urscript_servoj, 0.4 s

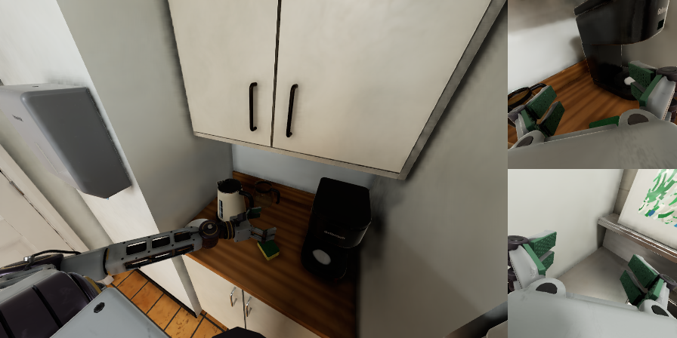R joints -1 43 54 113 -79 93 -25, 452 -520 464, 72 60 -35, 58 -80 -17, 112. L joints -12 63 -18 121 -51 3 -75, 547 214 185, 77 -61 -18, -62 -79 5, 112. Torso joints 500. Camera 104 41 724, 76 40 -52, 46 -89 0
servoj([-0.0148, 0.7469, 0.9459, 1.9659, -1.3772, 1.6237, -0.4284]) # right
rq_move(0) # right
servoj([-0.2055, 1.0913, -0.3154, 2.1057, -0.8953, 0.0517, -1.3171]) # left
rq_move(0) # left
set_torso([0.500])

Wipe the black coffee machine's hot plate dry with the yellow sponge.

servoj([-0.1986, 1.1152, -0.4388, 2.0910, -0.8370, -0.0690, -1.4311]) # left
